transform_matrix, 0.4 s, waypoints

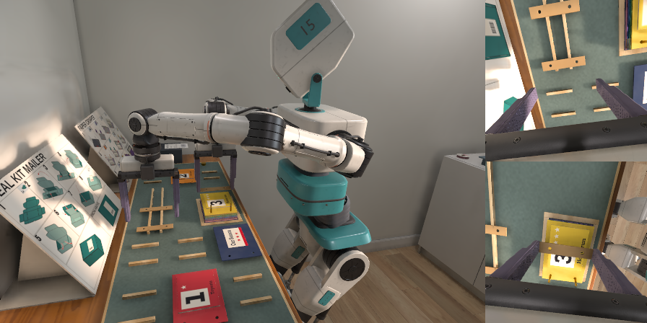R 392 9 87, 0 0 -100, -100 -3 0, 105. L 587 167 91, 0 0 -100, -100 -2 0, 117. Base. Camera 503 885 505, -21 -91 -35, -98 21 3
right matrix: 0.027 -1.000 0.005 0.392 -1.000 -0.027 -0.003 0.009 0.003 -0.005 -1.000 0.087; gripper: 0.105
left matrix: 0.024 -1.000 0.000 0.587 -1.000 -0.024 -0.001 0.167 0.001 0.000 -1.000 0.091; gripper: 0.117
base: 0.000 0.000 0.000

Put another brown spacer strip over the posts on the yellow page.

right matrix: 0.028 -1.000 -0.002 0.388 -1.000 -0.028 0.000 0.011 0.000 0.002 -1.000 0.087; gripper: 0.099
left matrix: 0.025 -1.000 0.002 0.587 -1.000 -0.025 0.000 0.167 0.001 -0.002 -1.000 0.091
